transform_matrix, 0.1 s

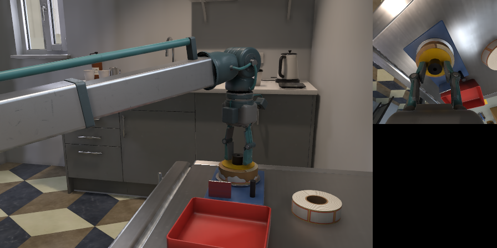R 695 697 80, 0 0 -100, 86 -51 0, 42. Camera 759 -88 346, -23 94 -23, 97 24 -1
matrix: 0.506 0.863 -0.001 0.695 0.863 -0.506 0.000 0.697 0.000 -0.001 -1.000 0.080; gripper: 0.042

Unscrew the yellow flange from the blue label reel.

gripper: 0.002
